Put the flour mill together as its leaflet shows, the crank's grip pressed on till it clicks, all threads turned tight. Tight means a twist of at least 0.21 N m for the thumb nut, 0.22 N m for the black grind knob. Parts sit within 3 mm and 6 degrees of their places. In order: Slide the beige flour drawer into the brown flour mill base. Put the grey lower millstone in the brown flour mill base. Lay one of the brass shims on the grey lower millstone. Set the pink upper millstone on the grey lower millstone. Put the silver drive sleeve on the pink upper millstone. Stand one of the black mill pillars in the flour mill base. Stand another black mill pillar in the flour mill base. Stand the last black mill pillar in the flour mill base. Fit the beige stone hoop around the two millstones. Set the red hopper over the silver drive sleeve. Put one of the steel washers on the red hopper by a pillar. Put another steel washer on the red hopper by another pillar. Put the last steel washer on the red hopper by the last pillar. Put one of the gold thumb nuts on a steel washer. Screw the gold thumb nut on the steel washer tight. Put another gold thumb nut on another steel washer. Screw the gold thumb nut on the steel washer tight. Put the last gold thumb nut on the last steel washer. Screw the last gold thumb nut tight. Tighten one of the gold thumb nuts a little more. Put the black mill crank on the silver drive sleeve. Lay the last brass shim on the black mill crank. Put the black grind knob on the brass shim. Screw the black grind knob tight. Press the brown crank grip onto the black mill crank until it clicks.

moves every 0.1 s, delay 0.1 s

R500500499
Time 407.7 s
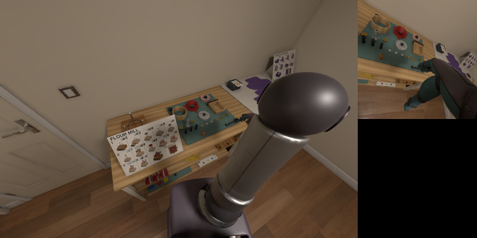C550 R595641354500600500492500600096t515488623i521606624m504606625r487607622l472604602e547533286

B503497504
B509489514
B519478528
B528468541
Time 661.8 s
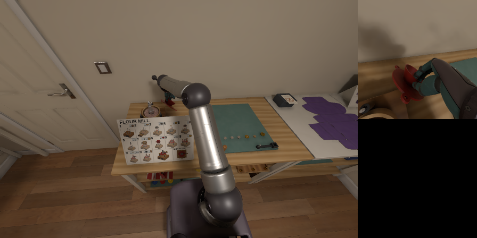C549 R481652428475597497557517580000t515541623i523554625m506553625r490543556l478542551e520565331

R543493484502483499500
R547493483502481499500
R549493483502480499500
R549493482502480499500
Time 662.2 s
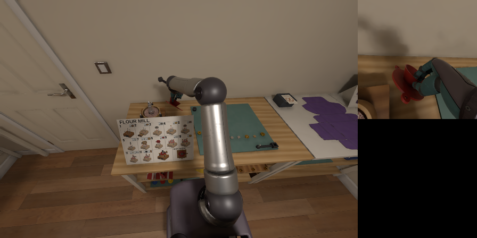C549 R492650424477597495544515589000t515541623i523554625m506553625r490543556l478542551e530559328

R549493482503479499500
R549493482503480499500
R549494482504480499500
R547497481505482498500
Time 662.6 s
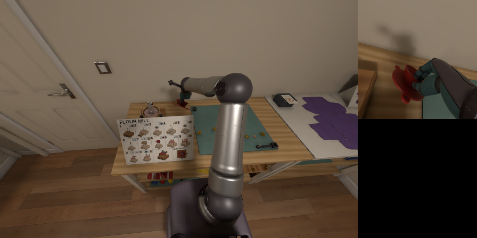C549 R508649419480598493522512597000t515541623i523554625m506553625r490543556l478542551e544553322

R545499480507483498500
R542503479510485498500
R540505478512487498500
R537508478514488497500t506536479i496479489
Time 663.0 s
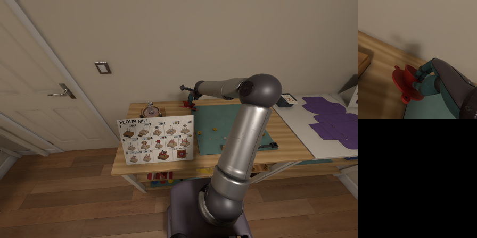C549 R523649413483598496503505600000t515541623i523554625m506553625r490543556l478542551e559551316

R534511478515490497500
R531513478517492498500
R529515478518493498500
R526516477519494499500e490494497
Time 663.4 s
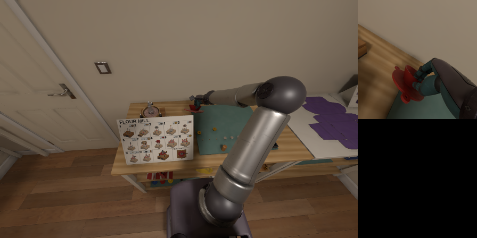C549 R534652407486598510491488599000t515541623i522554625m506553625r490543556l478542551e566549309

R524517477520495499500e486497504
R522517478520496499500e491503510
R522518478521497498500i496478489m499481489
R523519479521497498500
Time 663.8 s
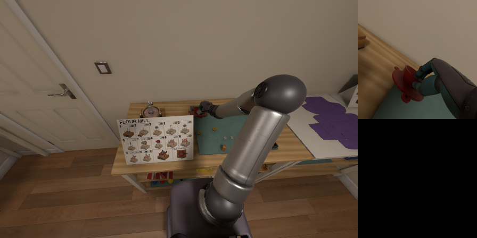C549 R542658401486594530485468593000t515541623i522554625m506553625r490543556l478542551e563547309

R523519479521497498500
R522518480520497499500
R520517481519498499500
R516514484516498500500
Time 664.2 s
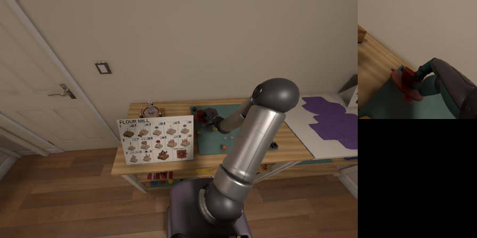C549 R550665395487585550481448583000t515541623i524554625m506553626r490543556l478542551e568554315

R512510488512499500500
R507505492508499500500
hold
hold
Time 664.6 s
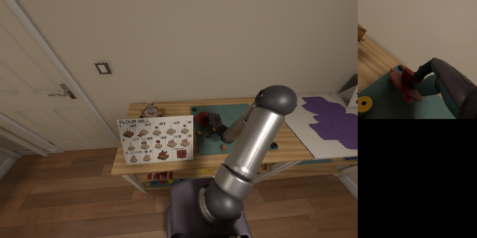C549 R554668392486577562479436574000t515541623i524554625m506553626r490543556l478542551e575561319

Rm498480487
hold
hold
hold
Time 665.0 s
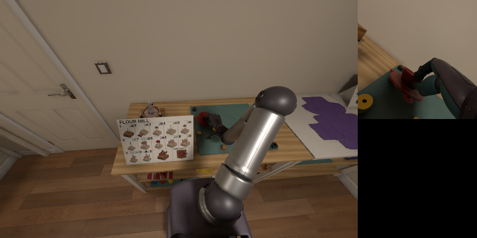C549 R555669391486576563479435573000t515541623i524554625m507553626r490543556l478542551e576562319

hold
R499499499
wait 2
R499500499
R499502499
R499504499
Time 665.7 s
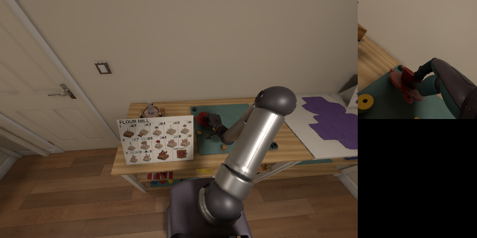C549 R554669392486576563479435573000t515541623i524554625m507553626r490543556l478542551e576562319

R500505499
R500506499
R500506499
R500506498
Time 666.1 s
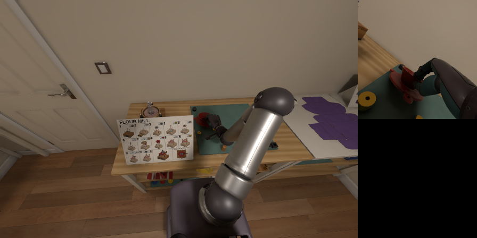C549 R554671392486576563479435573000t515541623i524554625m507553626r490543556l478542551e576564320

R500506498
R501506498m497479486
R501506498
R501506498
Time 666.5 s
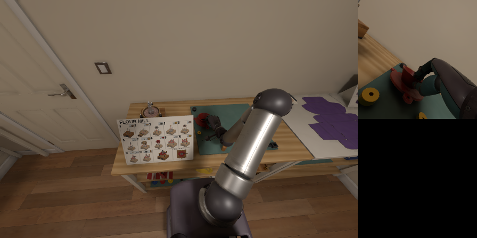C549 R554673391486576563479435573000t515541623i524553625m507553626r490543556l478542551e577566322

R500506497
R500505497
R500505497
R500505498
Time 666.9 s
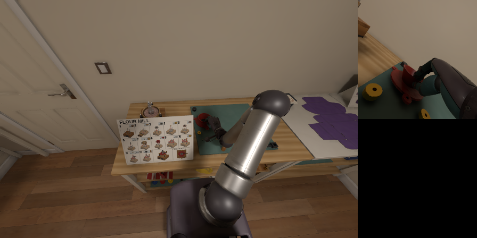C549 R554676391486576563479435573000t515541623i524553625m507553626r490543556l478542551e578568323

R500505498
hold
R500501498
hold
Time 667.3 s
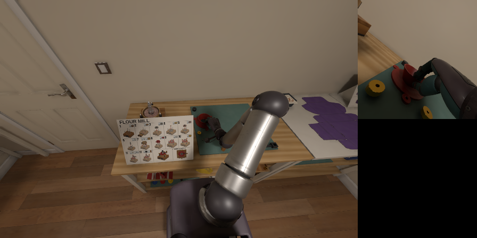C549 R554677391486576563479435573000t515540623i524553625m507553625r490543556l478542551e578570324

R500500499
hold
Rt506533483i495481490m497482489
Rt502516494i498491496m499491495
Rt500499500i500501500m500501500
Rt500498500i500503500m500503500
Rt500496500i500504500m500504500
Rt500487500i500512500m500514499r500499502l500499501
